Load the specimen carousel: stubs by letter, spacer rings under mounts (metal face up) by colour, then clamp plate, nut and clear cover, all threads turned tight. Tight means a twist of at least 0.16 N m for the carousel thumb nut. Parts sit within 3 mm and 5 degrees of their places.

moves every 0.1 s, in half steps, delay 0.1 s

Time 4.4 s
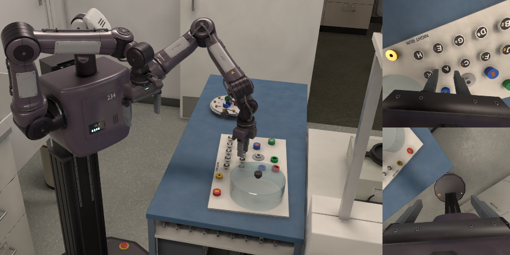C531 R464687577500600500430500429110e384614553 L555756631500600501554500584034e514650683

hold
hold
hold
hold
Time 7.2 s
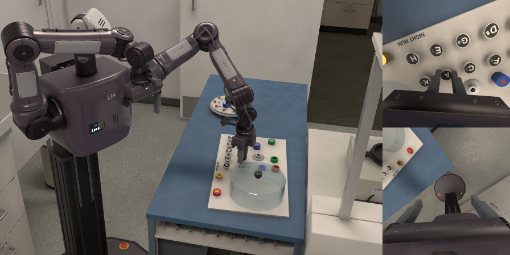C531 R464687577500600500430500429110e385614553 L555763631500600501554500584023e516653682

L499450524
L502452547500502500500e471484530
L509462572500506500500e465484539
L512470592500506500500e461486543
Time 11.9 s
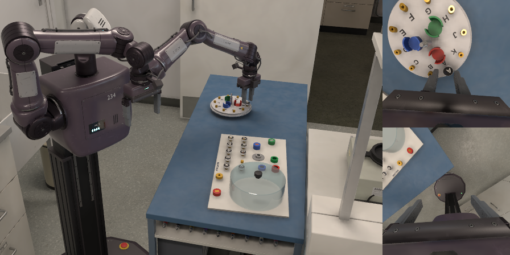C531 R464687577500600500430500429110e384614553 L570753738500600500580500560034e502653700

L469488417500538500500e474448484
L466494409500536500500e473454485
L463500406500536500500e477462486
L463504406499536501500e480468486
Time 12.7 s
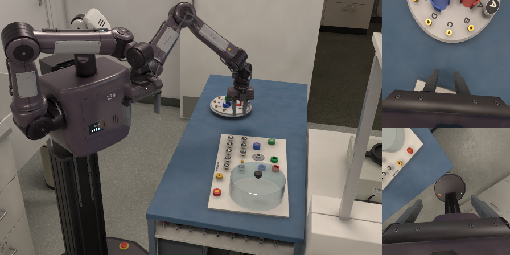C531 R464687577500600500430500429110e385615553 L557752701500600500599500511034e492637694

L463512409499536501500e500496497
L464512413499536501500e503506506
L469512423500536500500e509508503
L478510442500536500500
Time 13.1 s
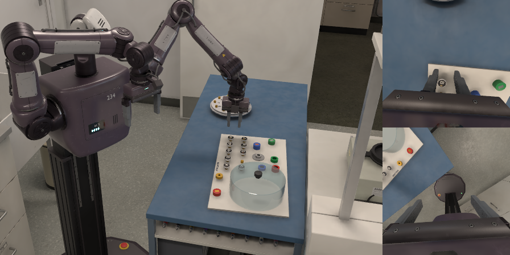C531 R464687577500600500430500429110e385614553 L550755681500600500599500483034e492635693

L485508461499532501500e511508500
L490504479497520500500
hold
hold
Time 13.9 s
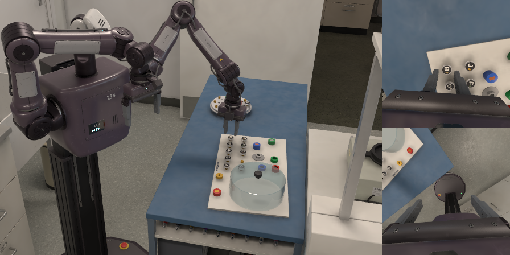C531 R464687577500600500430500429110e385615553 L546758671500600500592500461034e493637693

L499520501
L499520501
L497518500
L497514500
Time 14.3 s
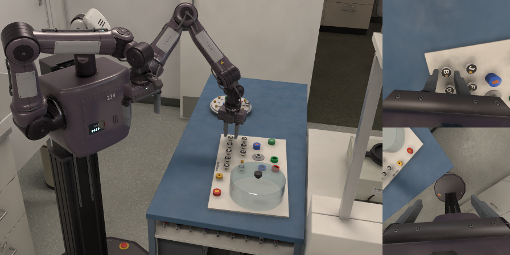C531 R464687577500600500430500429110e385615553 L546762671500600500592500461034e496639694

L497508500
hold
hold
L497496500500500500466
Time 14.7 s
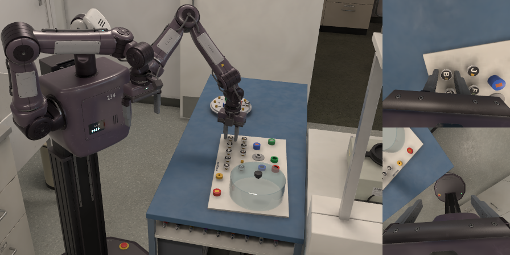C531 R464687577500600500430500429110e384615553 L546764671500600500592500461034e497640694

hold
L497498500
hold
hold
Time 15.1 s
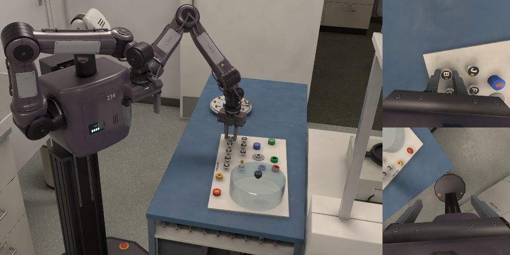C531 R464687577500600500430500429110e384615553 L546764671500600500592500461024e497640694

hold
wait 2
L497478500
L499460504
L503452520
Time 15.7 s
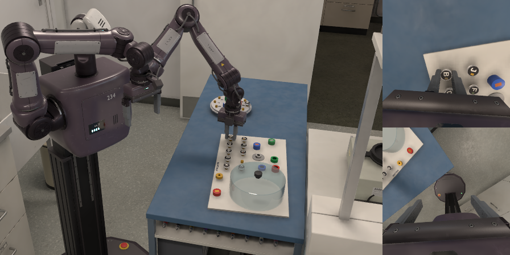C531 R464687577500600500430500429110e385615553 L547761671500600500592500461023e494638694

L508454538500498500500e475488509
L517462563500496500500e479500519
L524474584500496500500
L527484593500496500500
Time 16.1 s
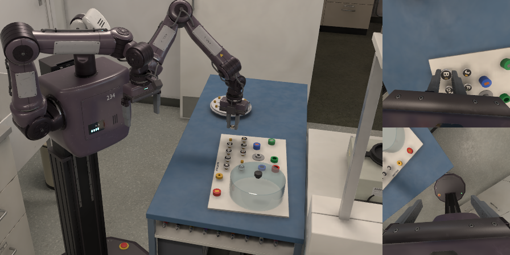C531 R464687577500600500430500429110e385614553 L550752682500600500593500463023e489636696

L527488593500496500500
L527494593501496499500
L529498594501496499500
L526502594500494500500
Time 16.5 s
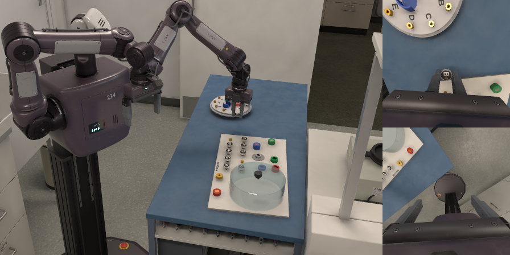C531 R464687577500600500430500429110e385614553 L556751700500600500594500465023e490637697

L526504594500494500500
L524508587501496499500
L523510577501496499500
L517512558
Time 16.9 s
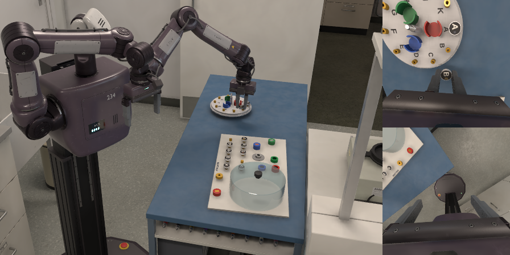C531 R464687578500600500430500429110e384614553 L563753723500600500595500469023e497645699

L508510538501498499500
L502504518
hold
hold
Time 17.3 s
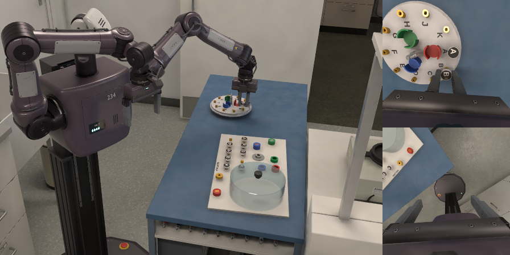C531 R464687577500600500430500429110e384614553 L565755730500600500596500470023e499648700

hold
L499504499
L499508499
L496512499
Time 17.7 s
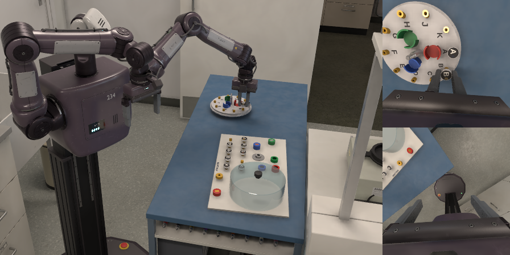C531 R464687577500600500430500429110e384614553 L565755730500600500596500470023e499649700

L496514499
L497512500
L496510499
hold
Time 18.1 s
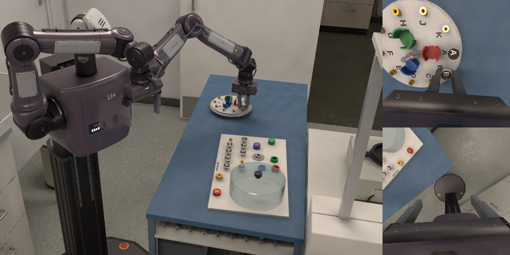C531 R464687577500600500430500429110e384614553 L565758730500600500596500470023e500650701

hold
L496502499499500501511
hold
hold
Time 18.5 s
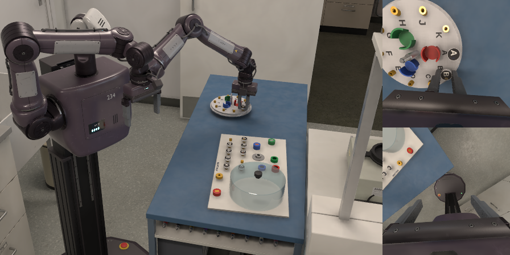C531 R464687577500600500430500429110e384614553 L565759730500600500596500470023e500650701

hold
hold
hold
L497486500
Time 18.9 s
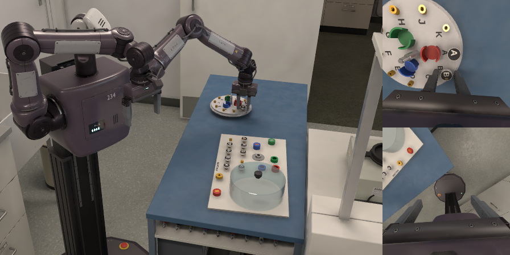C531 R464687577500600500430500429110e384614553 L565759730500600500596500470034e500651701

L497470500
L496462487
L494466466
L493476441
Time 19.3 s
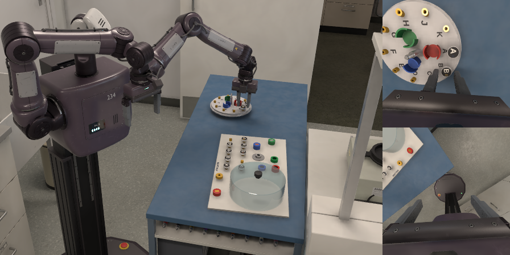C531 R464687577500600500430500429110e384614553 L565754729500600500596500470034e499648700

L490484418500502500500
L488490405
L488496400500502500500
L487500398500502500500e500486486
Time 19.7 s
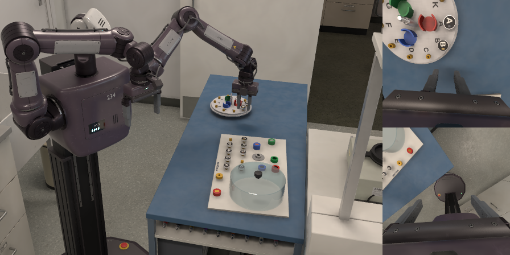C531 R464687577500600500430500429110e384614553 L563751712500600500595500470034e495642698

L488502400500502500500
L488504400500502500500
L487506398500502500500
L487508398500504500500
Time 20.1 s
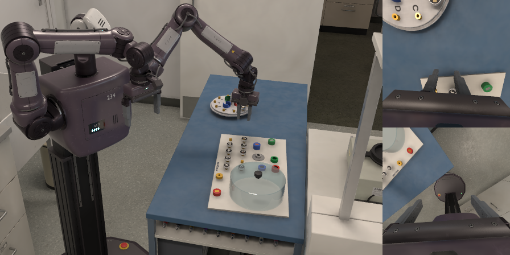C531 R464687577500600500430500429110e385614553 L561752687500600501595500468034e496640695

L488508400
L488510400497502500500
L487510401e534516480
L487510404500502500500e535514472
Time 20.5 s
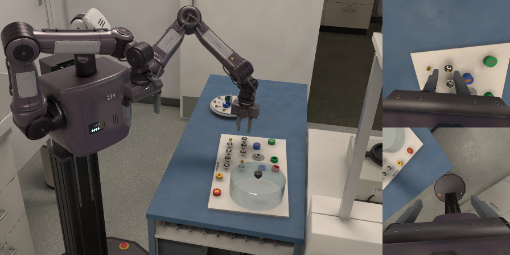C531 R464687577500600500430500429110e385614553 L559754664500600500594500466034e502642692

L487510410e536516471
L490510424499502499500
L493508446499502499500
L494506469
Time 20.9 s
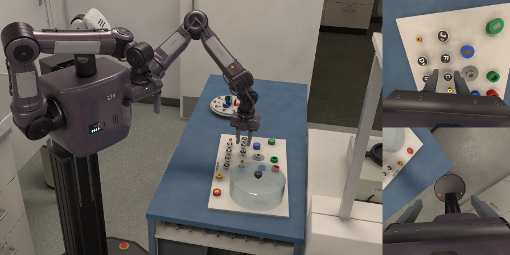C531 R464687577500600500430500429110e384614553 L557757646500600500594500465034e508645686

hold
hold
L497498500
hold
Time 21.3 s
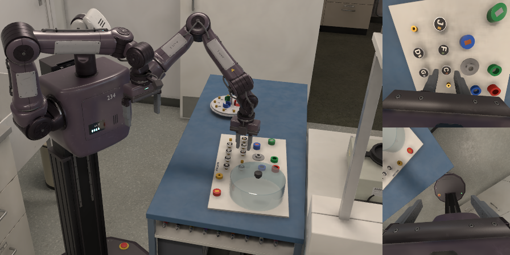C531 R464687577500600500430500429110e384614553 L557758644500600500594500465034e509646686

L499502499
L499508499
L497516500
L497520500
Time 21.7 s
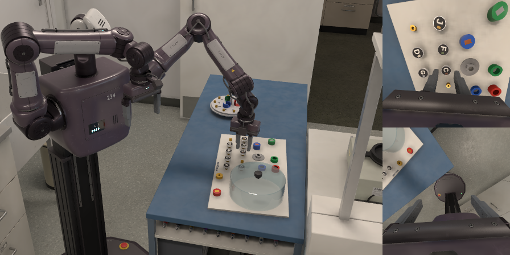C531 R464687577500600500430500429110e384614553 L557759643500600500593500464034e510646685

L496520501
L496516501
L497510500
hold
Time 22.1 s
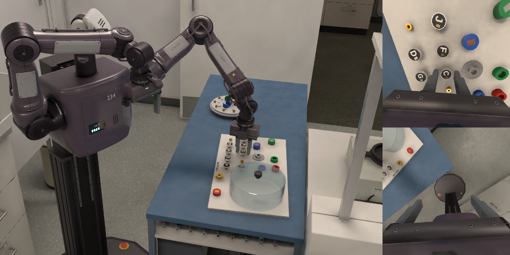C531 R464687577500600500430500429110e385614553 L557763643500600500593500464034e511649685

hold
L497498500500502500466
hold
L497498500500500500500
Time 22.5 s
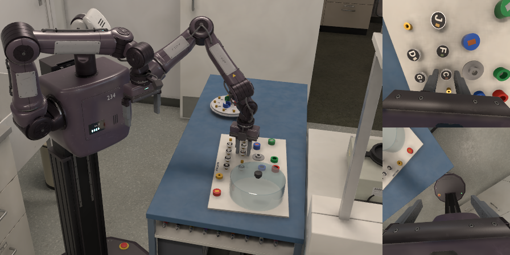C531 R464687577500600500430500429110e384614553 L557764643500600500593500464034e512649685

hold
hold
hold
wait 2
L497476503
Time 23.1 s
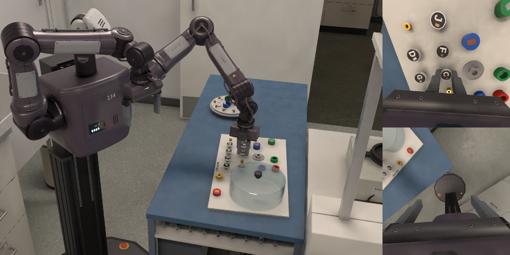C531 R464687577500600500430500429110e384614553 L557764643500600500593500464023e512649685

L497454509
L495446528
L493450551
L494460578500502500500e457470525
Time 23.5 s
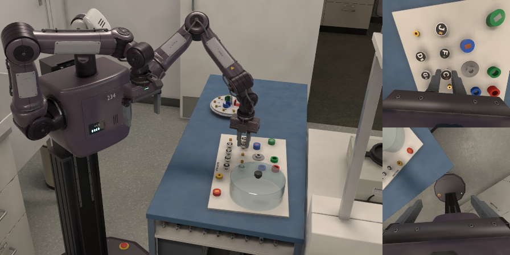C531 R464687577500600500430500429110e384614553 L557754649500600500593500464023e505644689

L495472598e454472522
L495482606500502500500
L494488608500504500500
L495492609
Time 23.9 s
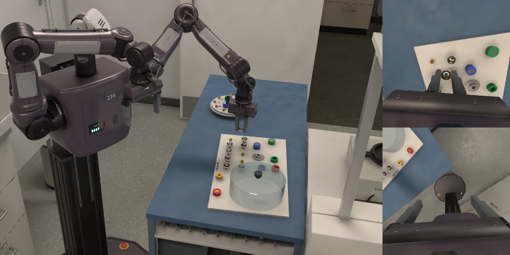C531 R464687577500600500430500429110e385615553 L556750669500600499593500462023e497639694

L495498609503502500500
L492502609503504500500
L494502608
L495504609500502500500
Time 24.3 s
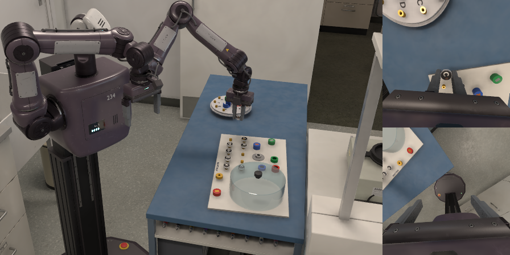C531 R464687577500600500430500429110e385615553 L555750693500600500592500460023e490638697

L494508608500502500500
L492512601501502499500
L495512592501502499500
L496512571
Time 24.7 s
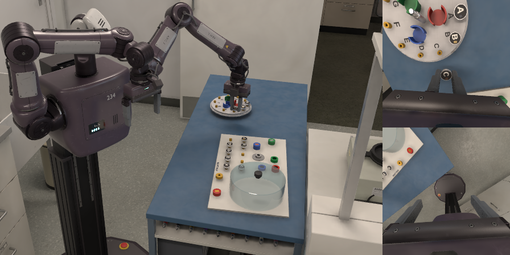C531 R464687577500600500430500429110e384615553 L554752716500600500591500458023e489639700

L495510545500502500500
L495504523
hold
L497498500501500499500
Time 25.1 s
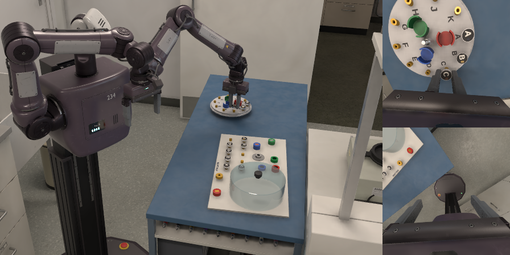C531 R464687577500600500430500429110e384615553 L554755725499600500590500457023e491642701

hold
hold
L499502499
L499508499
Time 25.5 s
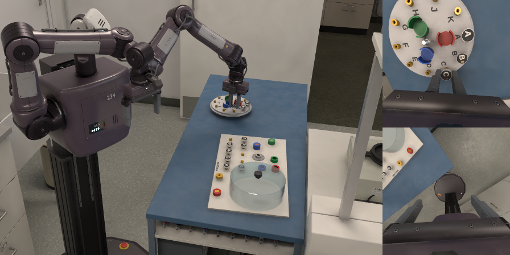C531 R464687577500600500430500429110e384615553 L554755725500600500591500457023e491642701

L499512499
L497514500
L496512499
L496510499
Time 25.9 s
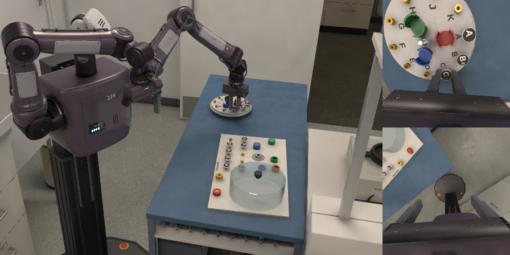C531 R464687577500600500430500429110e384615553 L554758725500600500591500457023e492644702

hold
L497500500
hold
hold
L497500500500500500511
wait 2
